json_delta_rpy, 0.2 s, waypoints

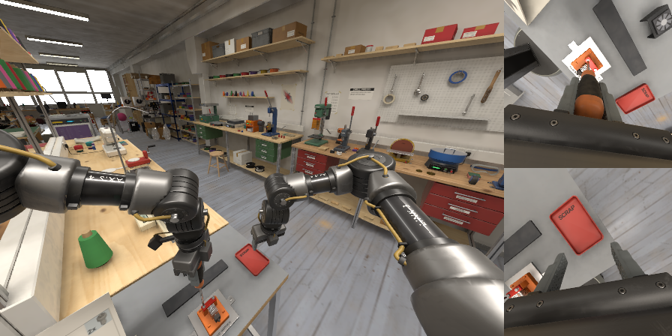R 560 -249 147, 31 0 -95, 0 -100 0, 70. L 478 -6 213, 0 0 -100, 88 -47 0, 29. Base. Camera 137 -34 673, 85 -33 -40, -36 -93 0

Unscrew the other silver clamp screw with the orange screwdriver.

{"right": {"position": {"x": -0.4, "y": 0.2, "z": -0.1}}, "left": {"position": {"x": -0.8, "y": 0.6, "z": 0.7}, "rotation": {"roll": -0.2, "pitch": 0.0, "yaw": -28.9}, "grip": 0.00}}
